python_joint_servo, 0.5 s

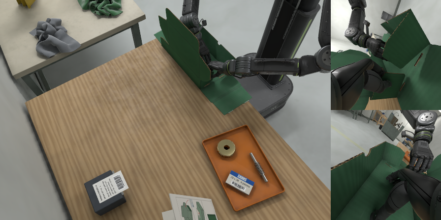R joints 47 25 -71 80 83 -55 -48, 462 -5 793, -6 4 -100, 3 100 4, 81, tips 13 -10 102, 18 89 104, 3 90 105, -11 90 102, -24 88 86. L joints 42 47 -66 94 85 -33 -73, 521 122 834, 47 -11 -87, 3 99 -11, 0, tips 13 -36 103, 18 -45 105, 5 -44 105, -11 -43 102, -23 -49 91. Torso joints 755. Base. Camera 1034 694 1872, -21 -45 -87, -85 52 -6
right.servo_j([0.812, 0.442, -1.237, 1.404, 1.450, -0.952, -0.838])
right.gripper.move(0.081)
right.move_thumb(0.013, -0.010, 0.102)
right.move_index(0.018, 0.089, 0.104)
right.move_middle(0.003, 0.090, 0.105)
right.move_ring(-0.011, 0.090, 0.102)
right.move_little(-0.024, 0.088, 0.086)
left.servo_j([0.731, 0.816, -1.151, 1.645, 1.480, -0.581, -1.276])
left.gripper.move(0.000)
left.move_thumb(0.013, -0.036, 0.103)
left.move_index(0.018, -0.045, 0.105)
left.move_middle(0.005, -0.044, 0.105)
left.move_ring(-0.011, -0.043, 0.102)
left.move_little(-0.023, -0.049, 0.091)
torso.move(0.755)
base.move(0.000, 0.000, 0.000)

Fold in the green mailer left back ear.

right.servo_j([0.839, 0.517, -1.203, 1.525, 1.459, -1.002, -0.694])
right.move_thumb(0.013, -0.010, 0.103)
right.move_middle(0.001, 0.082, 0.106)
left.servo_j([0.676, 0.846, -1.155, 1.699, 1.397, -0.476, -1.286])
left.move_thumb(0.020, -0.067, 0.084)
left.move_index(0.016, -0.020, 0.090)
left.move_middle(0.004, -0.032, 0.097)
left.move_ring(-0.010, -0.036, 0.099)
